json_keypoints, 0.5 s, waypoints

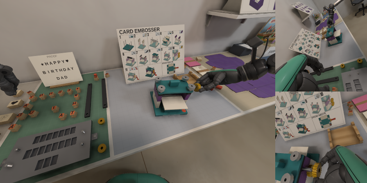R 499 -275 98, -29 76 -58, 91 4 -40, 17, tips 15 23 124, 15 66 125, 7 45 63, -10 43 56, -22 42 51. L 329 303 243, 8 -12 -99, -58 80 -15, 33, tips 16 -23 124, 23 -71 126, 6 -70 125, -10 -40 66, -21 -39 60. Base. Head 0 32. Camera 198 0 387, 69 0 -72, 0 -100 0
{"right": {"points": [533.4, -366.6, 168.2, 482.0, -276.2, 105.7, 515.6, -274.8, 90.8], "thumb": [14.8, 23.5, 124.0], "index": [15.3, 65.8, 125.3], "middle": [6.7, 44.7, 62.7], "ring": [-10.1, 42.9, 55.9], "little": [-21.9, 42.0, 50.7]}, "left": {"points": [319.3, 317.8, 361.5, 313.6, 323.9, 238.9, 344.1, 281.6, 246.7], "thumb": [15.5, -22.8, 124.4], "index": [23.4, -70.9, 125.7], "middle": [6.3, -70.3, 125.3], "ring": [-9.9, -40.2, 65.8], "little": [-21.4, -39.2, 59.7]}, "base": [0.0, 0.0, 0.000], "head": [-0.001, 0.553]}

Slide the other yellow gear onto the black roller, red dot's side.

{"right": {"points": [532.2, -360.9, 167.2, 487.0, -270.9, 101.0, 507.0, -269.7, 92.6], "thumb": [15.8, 39.1, 120.0], "index": [17.1, 49.7, 120.1], "middle": [6.7, 43.5, 63.2], "ring": [-10.2, 43.2, 55.8], "little": [-21.1, 41.1, 51.3]}, "left": {"points": [319.4, 317.7, 361.5, 313.7, 323.9, 239.0, 344.2, 281.6, 246.8], "thumb": [15.5, -22.8, 124.9], "index": [24.2, -71.2, 125.9], "middle": [5.5, -70.3, 125.6], "ring": [-9.9, -39.8, 66.1], "little": [-21.2, -39.2, 59.9]}, "base": [-0.1, 0.2, 0.000], "head": [0.001, 0.553]}
